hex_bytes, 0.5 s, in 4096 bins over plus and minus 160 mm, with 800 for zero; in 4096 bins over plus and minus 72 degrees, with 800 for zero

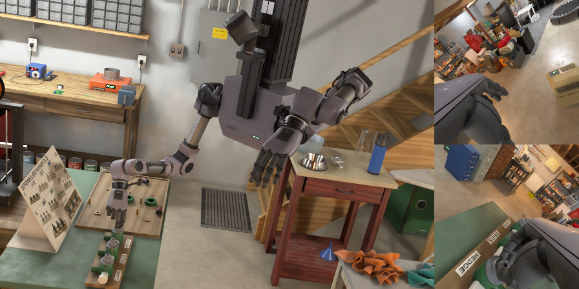R -230 1042 1683, -4 100 -5, 19 -4 -98, 10, tips 15 34 123, 22 59 125, 5 60 125, -12 43 56, -28 40 51. L 220 514 1174, 0 100 0, 63 0 78, 96, tips 15 12 123, 26 -105 124, 5 -106 125, -16 -106 122, -40 -102 103. Base. Camera 1148, 6 36 93, 99 -16 0

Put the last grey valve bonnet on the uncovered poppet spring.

8007FE818800800800CD57F574782780186980E800893823800800800800800800800800800800800800000800800800800800800800800800800800800800800800800800800
